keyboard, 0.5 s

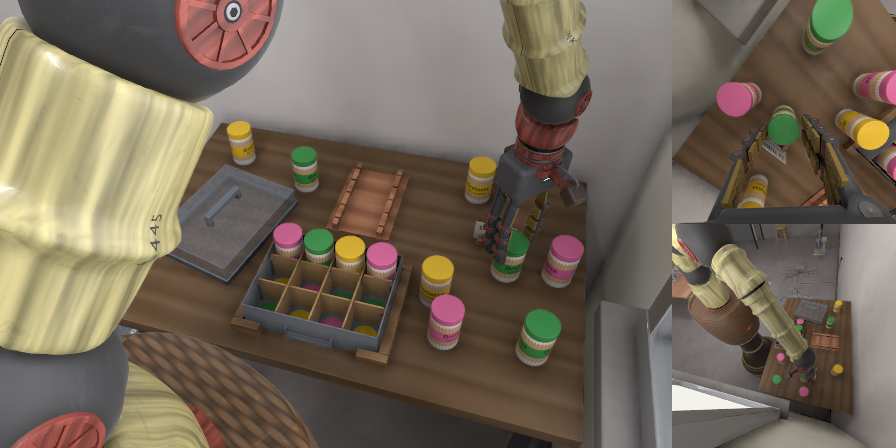R 257 681 601, 0 100 0, -89 0 -45, 57. Base. Camera 766, -3 72 69, 100 4 0

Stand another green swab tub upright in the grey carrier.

> r8 x13
